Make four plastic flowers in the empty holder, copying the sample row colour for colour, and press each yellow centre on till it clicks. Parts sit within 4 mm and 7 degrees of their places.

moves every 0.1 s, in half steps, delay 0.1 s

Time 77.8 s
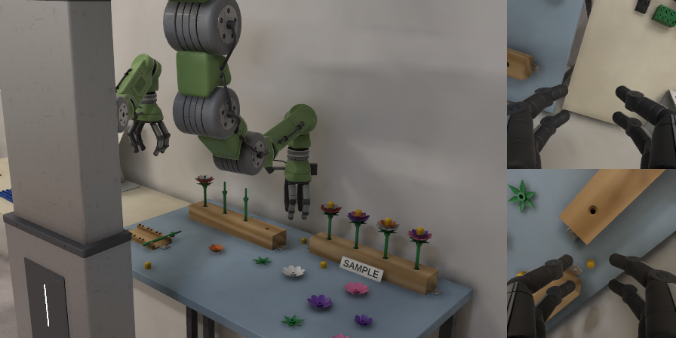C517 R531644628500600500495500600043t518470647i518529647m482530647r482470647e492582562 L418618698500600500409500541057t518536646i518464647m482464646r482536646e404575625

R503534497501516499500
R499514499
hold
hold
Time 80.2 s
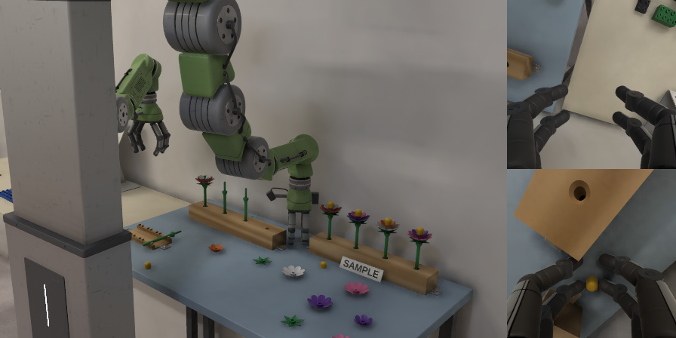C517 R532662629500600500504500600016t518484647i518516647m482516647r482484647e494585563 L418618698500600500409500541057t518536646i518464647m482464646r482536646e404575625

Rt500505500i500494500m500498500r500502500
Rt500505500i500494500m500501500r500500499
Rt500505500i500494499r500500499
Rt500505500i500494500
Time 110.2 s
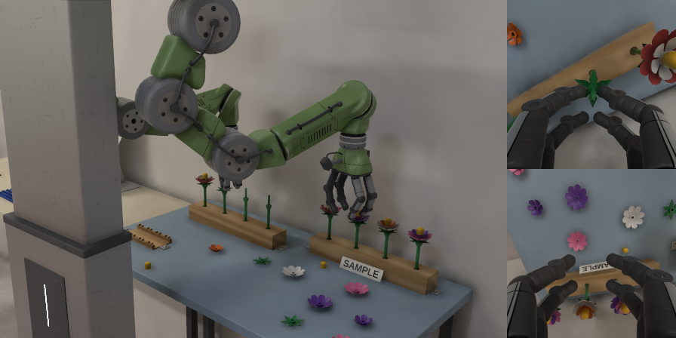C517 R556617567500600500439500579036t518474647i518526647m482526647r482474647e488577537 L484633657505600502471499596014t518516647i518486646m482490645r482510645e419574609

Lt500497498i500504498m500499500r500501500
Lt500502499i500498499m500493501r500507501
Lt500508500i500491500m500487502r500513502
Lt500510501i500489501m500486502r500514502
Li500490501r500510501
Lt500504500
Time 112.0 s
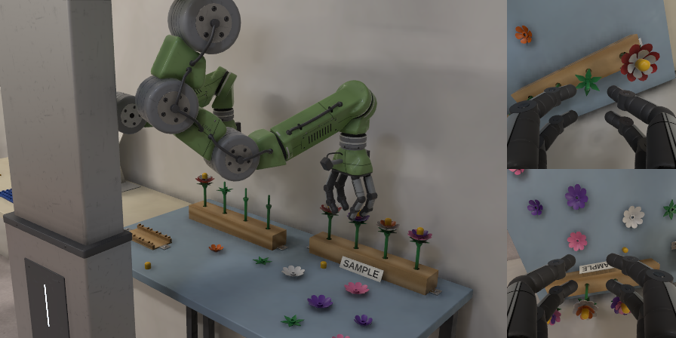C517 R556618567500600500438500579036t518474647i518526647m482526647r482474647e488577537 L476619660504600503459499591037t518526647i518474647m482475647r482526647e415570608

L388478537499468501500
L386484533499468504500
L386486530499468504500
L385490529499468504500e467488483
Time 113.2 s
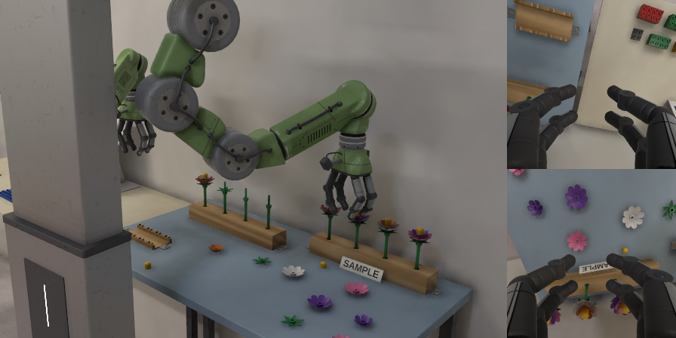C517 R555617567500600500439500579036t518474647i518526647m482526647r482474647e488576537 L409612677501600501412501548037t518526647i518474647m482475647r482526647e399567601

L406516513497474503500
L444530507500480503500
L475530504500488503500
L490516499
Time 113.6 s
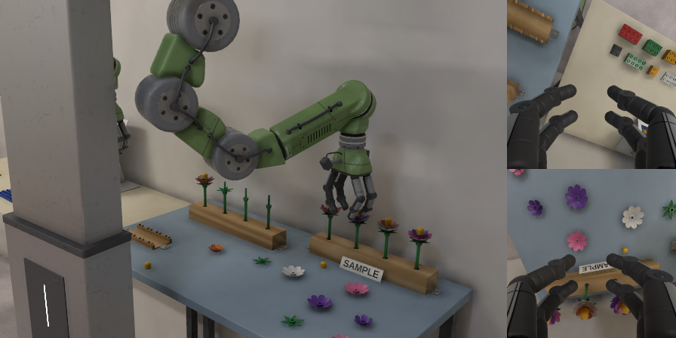C517 R555617567500600500439500579036t518474647i518526647m482526647r482474647e488576537 L391615679501600500405501531037t518526647i518474647m482475647r482526647e397568604

hold
L500500497
hold
B498503500
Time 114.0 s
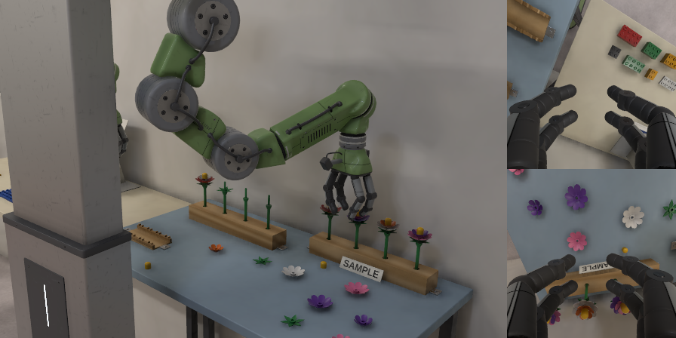C517 R555617567500600500438500579036t518474647i518526647m482526647r482474647e488576537 L390617679500600500404500528037t518526647i518474647m482475647r482526647e397569604

B491512500
B480524500
B471535500
L482502499500498497500 B465543500
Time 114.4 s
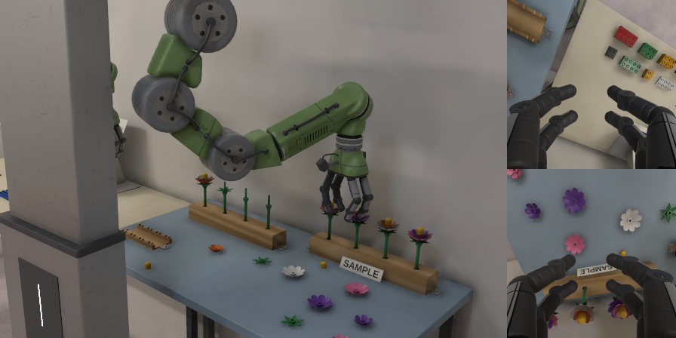C517 R552619567499600500439500579036t518474647i518526647m482526647r482474647e482576537 L386617679499600500404499529037t518526647i518474647m482475647r482526647e391569604

B464545500
L494500500 B466542500
B472534500
B482522500
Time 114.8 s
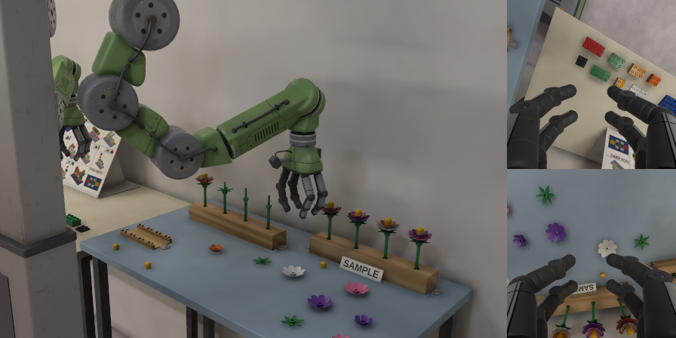C517 R525616566501600500438501579036t518474647i518526647m482526647r482474647e459576536 L359618679501600500404501528037t518526647i518474647m482475647r482526647e368569604

B493509500
hold
hold
hold
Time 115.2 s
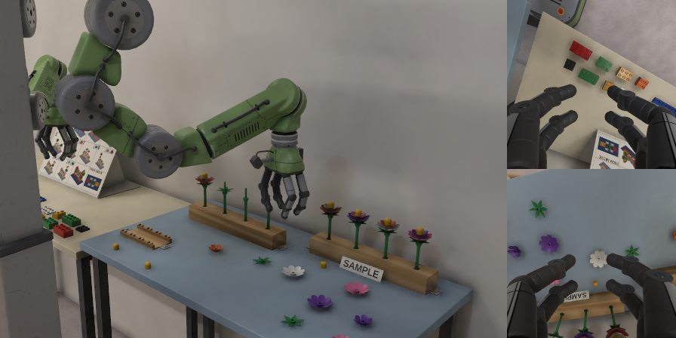C517 R518617566500600500438500579036t518474647i518526647m482526647r482474647e452576536 L353617679500600500404500528037t518526647i518474647m482475647r482526647e360569603

hold
hold
hold
hold
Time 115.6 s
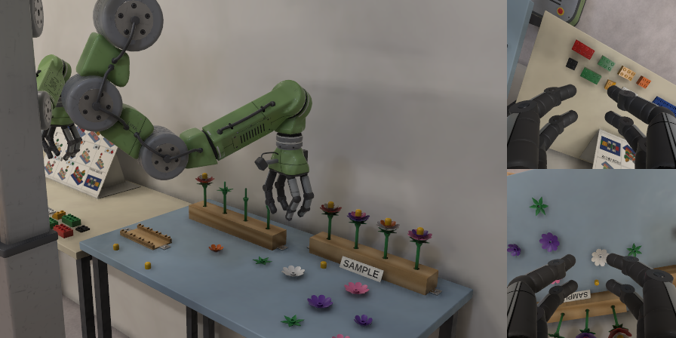C517 R520617566500600500438500579036t518474647i518526647m482526647r482474647e452576536 L354617679500600500404500528037t518526647i518474647m482475647r482526647e361569604

hold
hold
hold
R499514472500492500500 Le500510503
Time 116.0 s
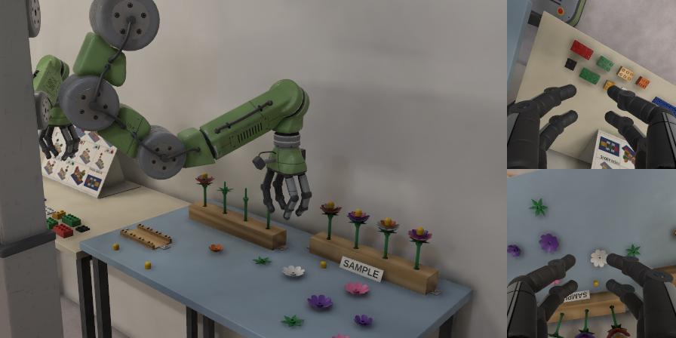C517 R519617567500600500438500579036t518474647i518526647m482526647r482474647e452576536 L353618679500600500404500528037t518526647i518474647m482475647r482526647e360569604

R498530443500482500500
R499544419500476500500
R501550411500472500500
R501558402500470500500
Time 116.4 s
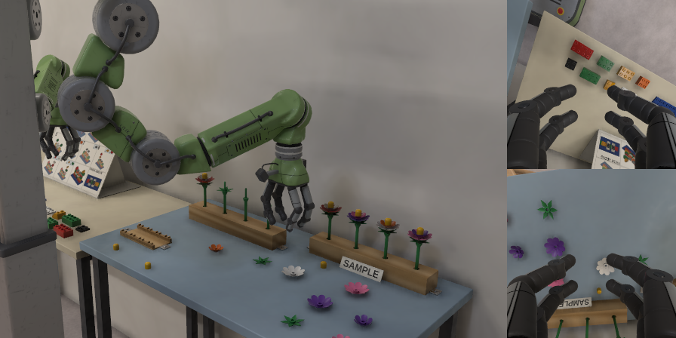C517 R520623557500600500431500572036t518474647i518526647m482526647r482474647e449579534 L353617679500600500404500528037t518526647i518474647m482475647r482526647e360571604

R503558404499468499500
R503558404499468499500
R501558405499470499500
R501558408499470499500
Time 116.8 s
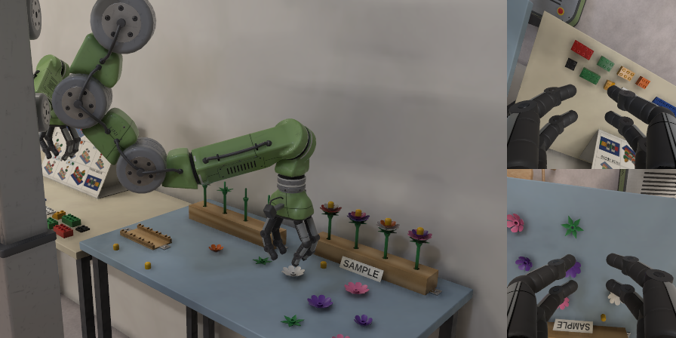C517 R520635537500600500416500554036t518474647i518526647m482526647r482474647e444582531 L353617679500600500404500528037t518526647i518474647m482475647r482526647e360571604

R502560416499472499500
R500554445499478499500
R501546473499484499500
R500524492
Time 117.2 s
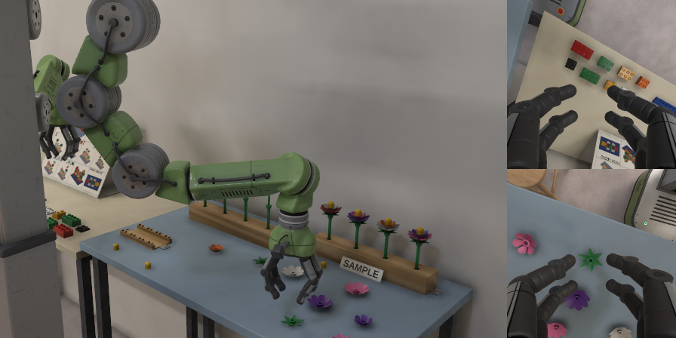C517 R521648521500600500407500536036t518474647i518526647m482526647r482474647e444585530 L353617679500600500404500528037t518526647i518474647m482475647r482526647e360571604

R499508499
hold
hold
hold
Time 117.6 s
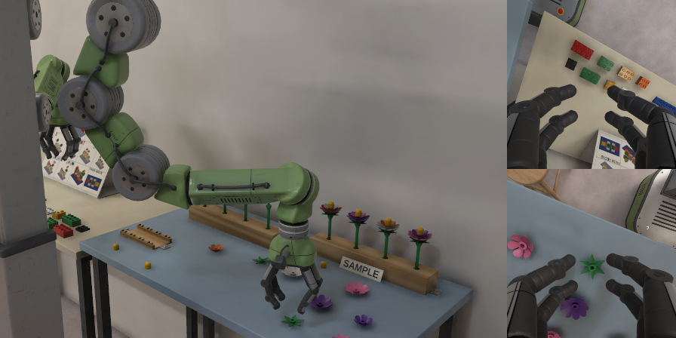C517 R521651520500600500406500534036t518474647i518526647m482526647r482474647e444585530 L353617679500600500404500528037t518526647i518474647m482475647r482526647e360571604

hold
R500500497
R498500496
hold
hold
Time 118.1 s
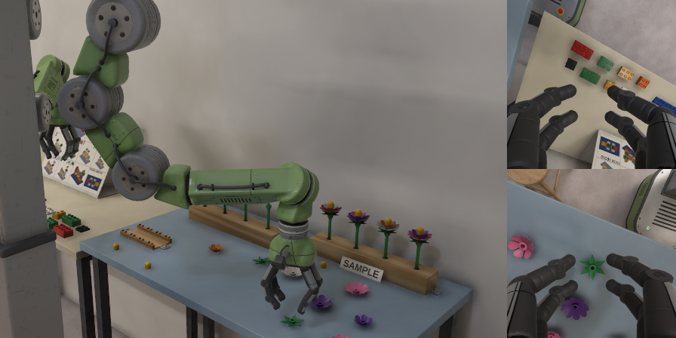C517 R521651520500600500406501534036t518474647i518526647m482526647r482474647e444585530 L353617679500600500404500528037t518526647i518474647m482475647r482526647e360571604

hold
R500518500
R500534500
R500540500
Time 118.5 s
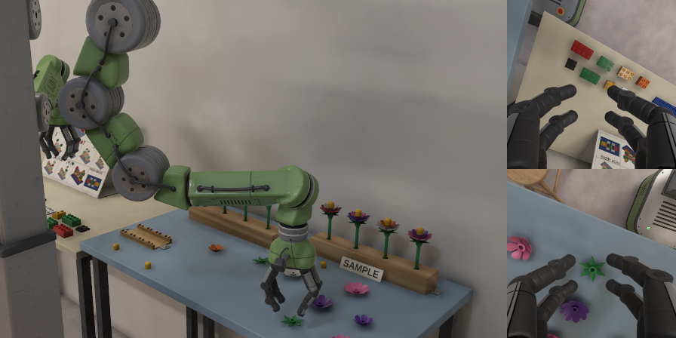C517 R521653520500600500406500534036t518474647i518526647m482526647r482474647e444585530 L353617679500600500404500528037t518526647i518474647m482475647r482526647e360571604

R499536499
R497530500
R499522499500500500500
R499514499
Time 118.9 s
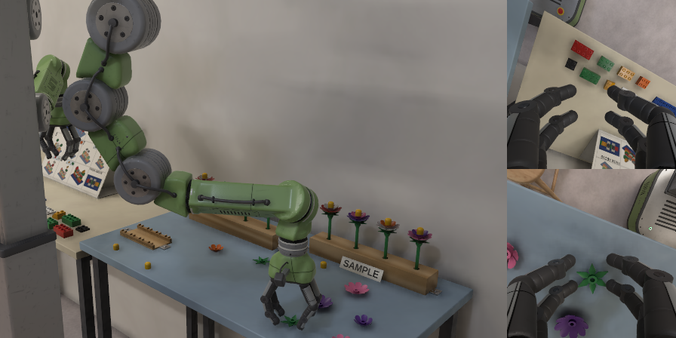C517 R521660520500600500406500534036t518474647i518526647m482526647r482474647e445587530 L353617679500600500404500528037t518526647i518474647m482475647r482526647e360571604

hold
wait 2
R500500500t500506500i500494500m500494500r500506500
R500502500t500512500i500488500m500489500r500511500
R499502499t500503499i500495499m500496499r500504499
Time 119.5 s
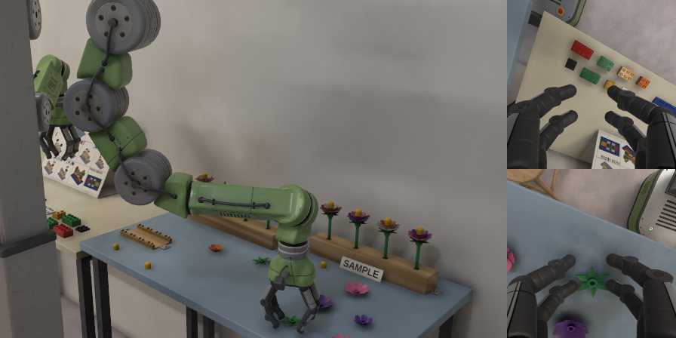C517 R521662520500600500406500534034t518475647i518525647m482525647r482474647e445587530 L353617679500600500404500528037t518526647i518474647m482475647r482526647e360571604

Rt500505498i500492498m500492498r500508498
R499500499t500504500i500496500m500496500r500504500
Rt500504501
Rt500503501m500497501r500498501
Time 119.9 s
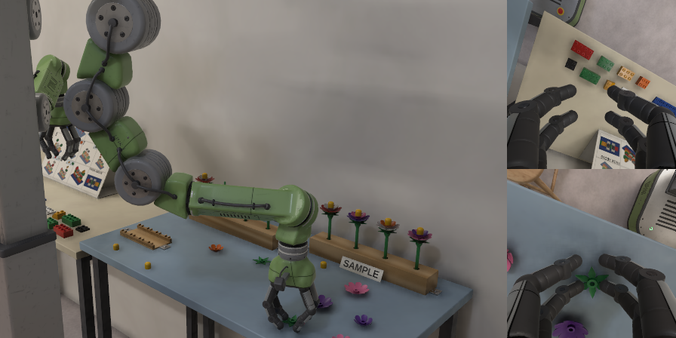C517 R521662520500600500406500534017t518483646i518516646m482517646r482483646e445587530 L353617679500600500404500528037t518526647i518474647m482475647r482526647e360571604

Rt500503499i500495499m500495499r500505499
Rt500501500i500499500m500498500r500503500
R499498499m500498500r500504500
Rr500504499
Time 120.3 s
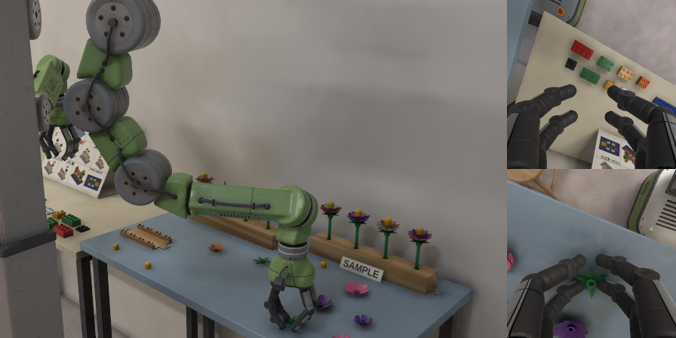C517 R521662520500600500406500534010t518486646i518512646m482516647r482483647e445587530 L353617679500600500404500528037t518526647i518474647m482475647r482526647e360571604

R499492501m500497499r500505499
R497466509i500501500
R495440523m500496499r500505499
R486438556500498500500
